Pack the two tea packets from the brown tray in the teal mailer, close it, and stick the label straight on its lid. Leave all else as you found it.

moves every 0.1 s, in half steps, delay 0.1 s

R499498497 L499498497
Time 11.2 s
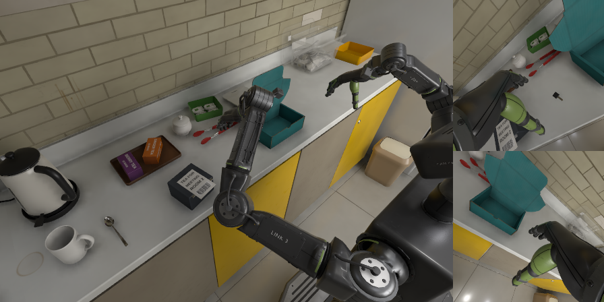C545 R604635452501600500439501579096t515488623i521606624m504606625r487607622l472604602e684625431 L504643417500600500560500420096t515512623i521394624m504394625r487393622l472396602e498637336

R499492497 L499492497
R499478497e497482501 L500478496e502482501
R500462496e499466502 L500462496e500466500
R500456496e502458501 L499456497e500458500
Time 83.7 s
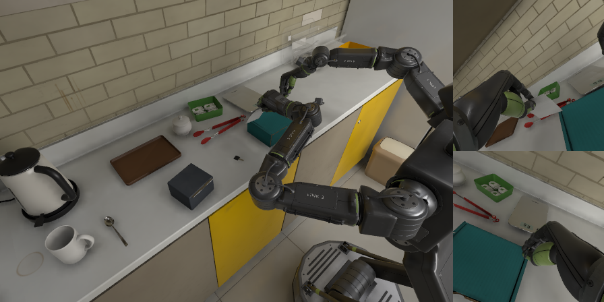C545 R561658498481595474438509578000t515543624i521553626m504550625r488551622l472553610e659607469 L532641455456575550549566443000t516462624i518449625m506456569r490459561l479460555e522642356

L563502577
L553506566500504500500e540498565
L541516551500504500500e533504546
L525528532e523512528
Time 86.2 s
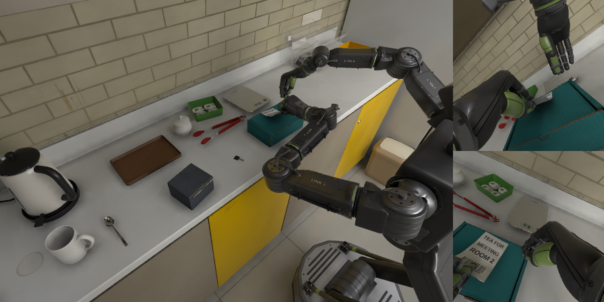C545 R560658498481595474438508578000t515543624i521553626m504550625r488551622l472553610e659607468 L555658471459574553548567443000t515463624i517451625m506456569r490459561l479460555e535652375

R474506474501500498500 L506508490506490490500
R475506475502500497500 L506512490506494494500e505508503
R475506475 L505516492
R478506475 L503512495501500498500
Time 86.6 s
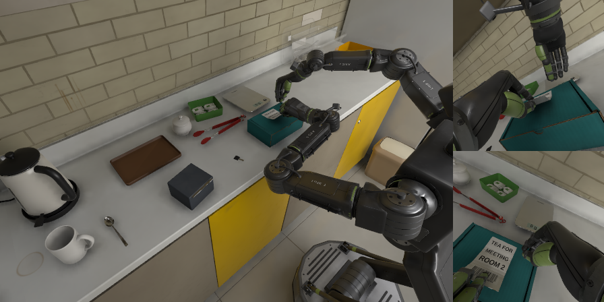C545 R555660493483595475438509578000t515543624i521553626m504550625r488551622l472553610e653607466 L557660469460574553555566449000t515463624i517451625m506456569r490459561l479460555e536655376

R480504478503500499500
R488502485
hold
hold
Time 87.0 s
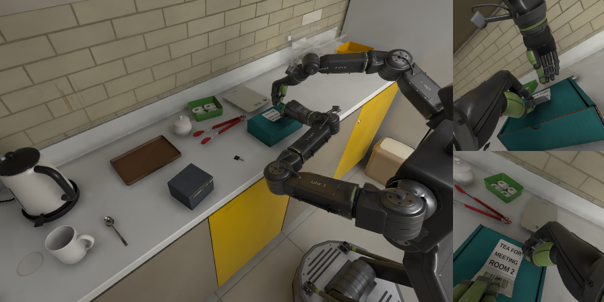C545 R550661489484596476438509578000t515543624i521553626m504550625r488551622l472553610e649607465 L557662469461575554556566449000t515463624i517451625m506456569r490459561l479460555e536655375

hold
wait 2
R500498496t500502499
hold
hold
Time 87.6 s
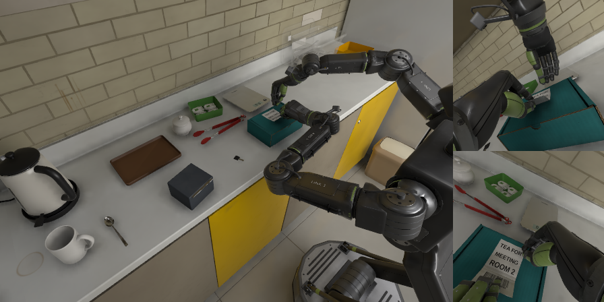C545 R550662489483596476438509578000t515543624i521553626m504550625r488551622l472553610e649607465 L557662469461575554556566449000t515463624i517451625m506456569r490459561l479460555e536655375

hold
R485502486 Lt501491497i501508497
R471508475500502500500 Lt502485495i502513495m500500498r500499499l500500499
R462512470 Lt502482493i503516493m500500497r500499498l500499498
R466514472 Li503517493m500500497r500499497
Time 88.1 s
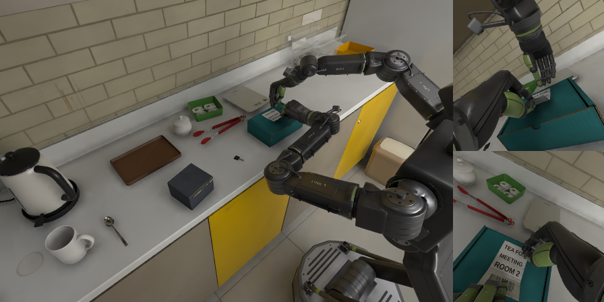C545 R547662486483596476438509578000t515543624i521552625m504550625r488551622l472553610e646608463 L557662469461575554556566449000t515462624i517451625m506456568r490459560l479460555e536655375

R478518479e471508486 Lm500500497l500499498
R490520489500500500500 Lt502482494m500499498r499499498l500499498
R499522494 Lm500499498r499499498
R500522496 Lt502486495i502512495
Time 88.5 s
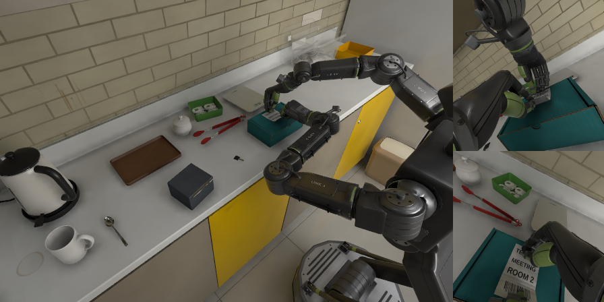C545 R542667482484596476439509578000t515543624i521552625m504550625r488551622l472553610e641609461 L557662469461575554556566449000t515462624i518452625m506456564r490458557l478458552e536656375

R500518496 Lt500496498i500504498m500501500r501500500l500500501
Lt500502500i499499500m500501501r501501501
Rt500503499 Lt499504500i497498501
Rt501504499m500501501 L501498498t500505500i499496501
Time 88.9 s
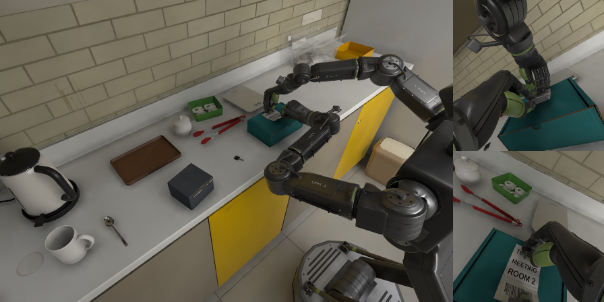C545 R541668483483596477438508578000t515542624i521552625m504548624r488548620l472553610e640610460 L557662468460574554556566450000t515462624i519451625m506456564r490458557l478458552e536655375

Lt500516500i497482500m500500505r500502503l500500501
Lt501517500i497481501m500500506r500503504l501503503
Lt501516500i497487500m500500506r499501506l501502503
Lt501511499i499496499m500500502
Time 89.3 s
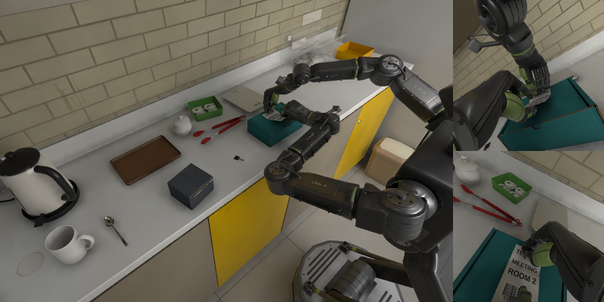C545 R541668483483596477438508578000t515542624i521552625m504548624r488547619l472553610e640610460 L557662468460575554556566450013t514475624i516438626m506456568r491460560l478459554e536656375

L504496498500500500500m500500502r500499503l500500502
L505496496m500500502r500500502
Lt501503500m500500502r500500502l500500502
Lt501495501m500500502
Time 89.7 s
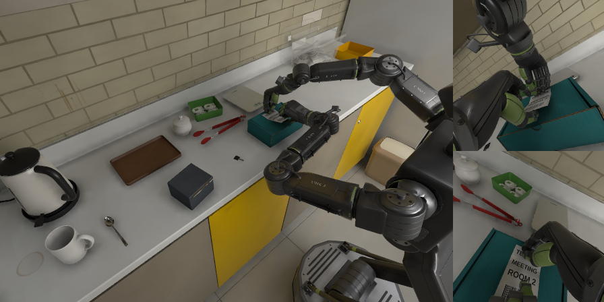C545 R541668483483596477439508578000t515542624i521552625m504547623r488547619l472553610e640610460 L556662469460574554556566450024t515484623i515434625m506456572r490460564l478460557e536656375

L501498498t500489501m500500502l500500502
L501500498t500489501
Rt500503499 L502500497
hold
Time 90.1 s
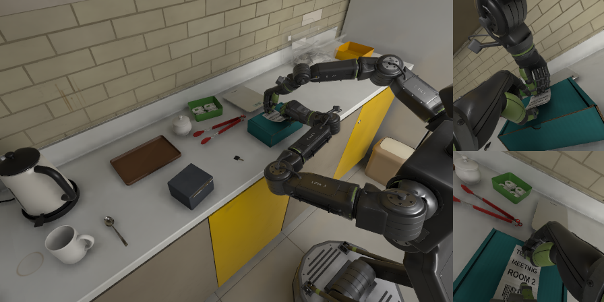C545 R541668483483596477439508578000t515542624i521552625m504548624r488547619l472553610e640610460 L557662468460575554556566450016t515476624i515433625m507457574r490460566l478460559e536656375

L502498497l501501501
L503498495
L509498489
L513498482
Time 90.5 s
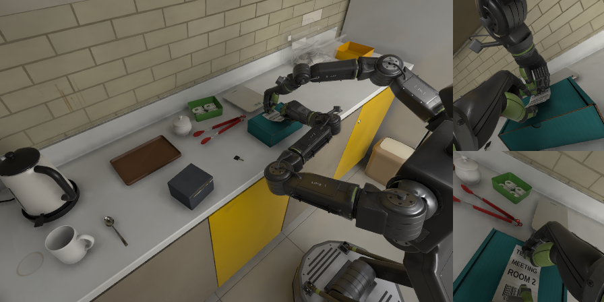C545 R541668483483596477439508578000t515542624i521552625m504548624r488547619l472553610e640610460 L558662468460575554556566449013t516473625i515433625m507457574r490460566l479461560e536656375

L516498477
R504514493t500504499 L513496475
R507514488 L499490471
R514512481 L478482463t500506500i500494500e476486471
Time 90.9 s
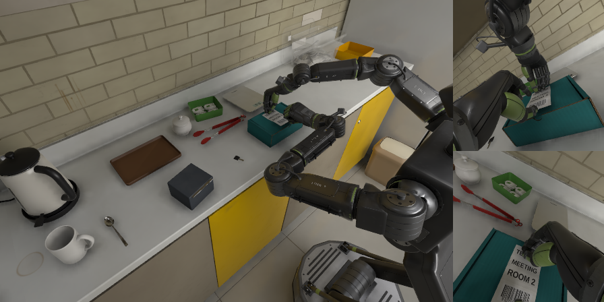C545 R541668482483596477439508578000t515542624i521552625m504548624r488547620l472553610e640610460 L560662463460574554556566450013t516473625i515433625m507457574r490460566l479461560e536657375

R519512474t500503499 L451474453492502497500t500518500i500482500
R522512472 L430466447487504494500t500529500i500471500
R522512472 L414466444482504491500t500530499i500471499
R522512472 L411468447479506489500t499523498i500481499e454460415
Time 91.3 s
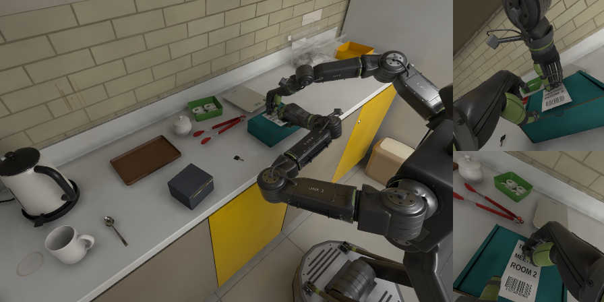C545 R544668479483596477438508578000t515543624i521552625m504549624r488548620l472553610e643607461 L551657454463578550556562446038t515489625i515416626m506456574r490460566l479461560e528653364

R522512472 L409468446476506490500i500489498
R522514472 L409468446476506490500t500505499
R524512473 L417472451479506489500
R524512473 L431476459482506491500
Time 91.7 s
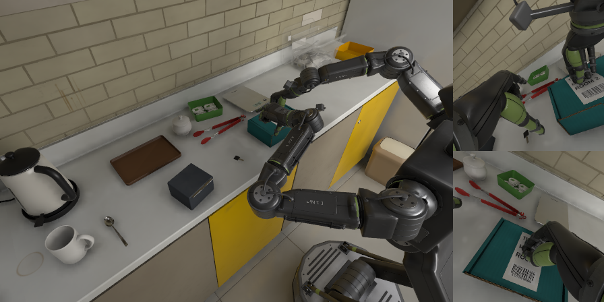C545 R548668474483596477438508578000t515543624i521552625m504549624r488549620l472553610e647603462 L531651442471588538558548434072t515512623i515394624m506456574r490460566l479461560e520645346

R524512473 L451482472487504494500
R524512473 L471488482492502497500
R526512474 L486492492
R526512474 L498496496498500499500
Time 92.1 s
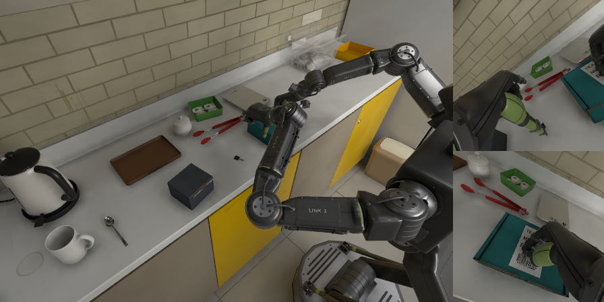C545 R551668469483596477438508578000t515543624i521552625m504549624r488548620l472553610e650600462 L520648435476593530558538428072t515512623i515394623m506456574r490460566l479461560e518642337

R523512474
R521512478e507490497 L504498500
R514512485
R510510492
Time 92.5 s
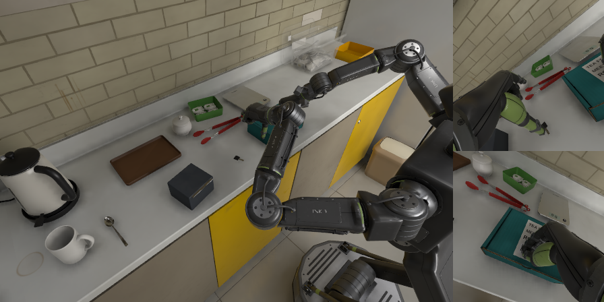C545 R555668464483596477438508578000t515543624i521552625m504549624r488548620l472553610e653597461 L519647435477593529558537427072t515512623i515394623m506456574r490460566l479461560e518641337

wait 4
L504498500
hold
L503500502
hold
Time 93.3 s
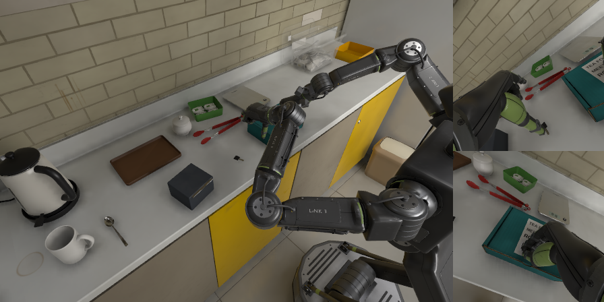C545 R556668464483596477438508578000t515543624i521552625m504549624r488549620l472553610e653597461 L520647435477593529558537427072t515512623i515394623m506456574r490460566l479461560e518641337

L504498500
hold
R505498496
R505478496
R513458506t500497500i500503501m500505501r499506503l499504501
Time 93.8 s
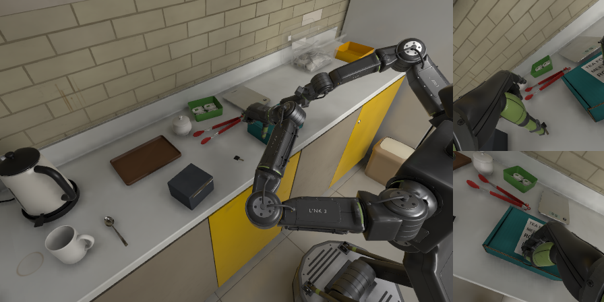C545 R556668463484596477438509578000t515543624i521552625m504549625r488550621l472553610e653596461 L520648435477593529558537427072t515512623i515394623m506456574r490460566l479461560e518642337

R528446520t499476503i501523504m499522504r498521505l496519502
R549450535t499453501i501543501m498542503r499544503l497541497
R569456552t500452498i500545497m500548499r500545499l500540494
R582464565t501467496i499531495m501534497r502530496l503529491e582500520
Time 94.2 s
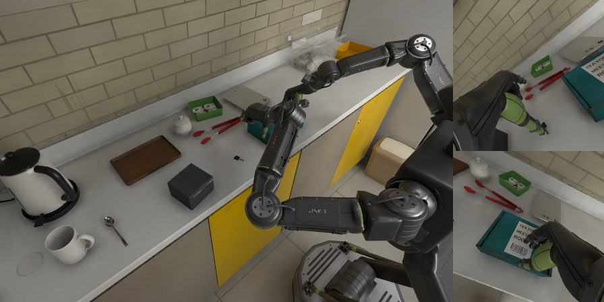C545 R563658469483596477439509578057t514511627i522584629m502580629r486582627l468583611e660594462 L520648435477593529558537427072t515512623i515394623m506456574r490460566l479461560e518642337

R584464569m502518497r501514497l502514494e584504517
R580466564r501508498l502507496e576508514
R572468554m500502499
R558474543
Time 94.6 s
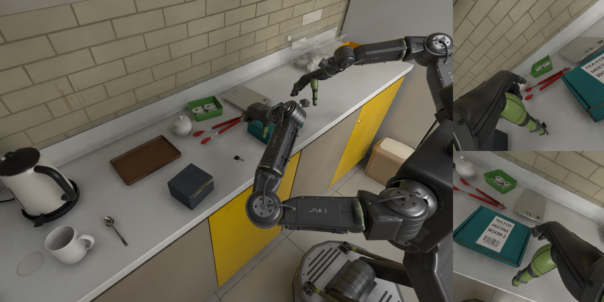C545 R580650483483596476439509578096t515488623i521606624m504606626r488606623l471604602e678595466 L520647435477593529558537427072t515512623i515394623m506456574r490460566l479461560e518641337

R539482529
R521488515
R508494505
hold
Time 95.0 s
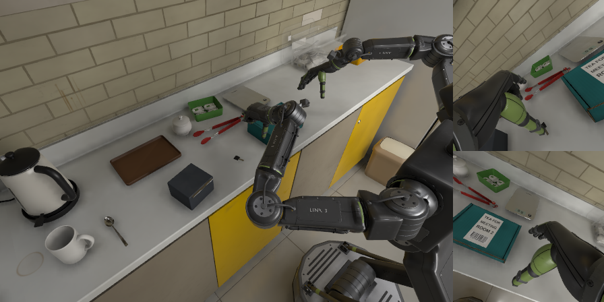C545 R587647489483596476438509578096t515488623i521606624m504606625r488607622l472605602e686596467 L520648435477593529558537427072t515512623i515394623m506456574r490460566l479461560e518641337

hold
hold
hold
hold
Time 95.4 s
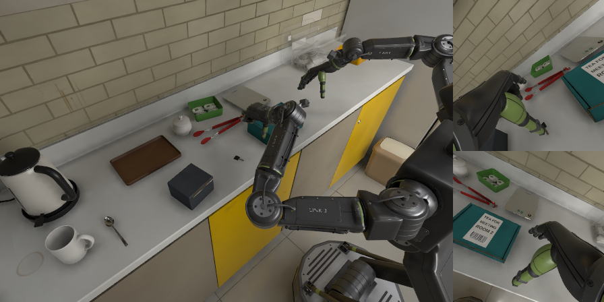C545 R587647489484596476439509578096t515488623i521606624m504606625r488607622l472605602e686597467 L520648435477593529558537427072t515512623i515394623m506456574r490460566l479461560e518641337

hold
hold
hold
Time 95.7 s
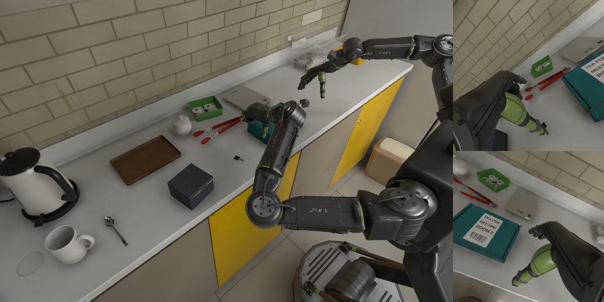C545 R587647489484596476439509578096t515488623i521606624m504606625r488607622l472605602e686597467 L520648435477593529558537427072t515512623i515394623m506456574r490460566l479461560e518641337

L501498498
done
